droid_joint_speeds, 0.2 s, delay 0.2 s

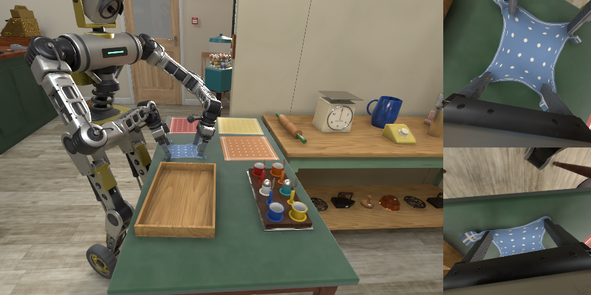R joints 39 11 -91 111 22 -85 55, 268 74 16, 27 23 -93, -65 76 0, 108. L joints 40 37 -59 91 71 -88 -93, 382 151 15, -23 -22 -95, -68 73 0, 105. Torso joints 427. Base. Camera 909 -700 543, -38 80 -46, 89 45 4

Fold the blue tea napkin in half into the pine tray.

[-0.01, 0.02, -0.01, 0.02, -0.01, 0.01, 0.00, 0.01, 0.00, 0.00, 0.00, 0.00, 0.00, 0.00, 0.00, 0.04, 0.000, 0.000, 0.000, 0.00]
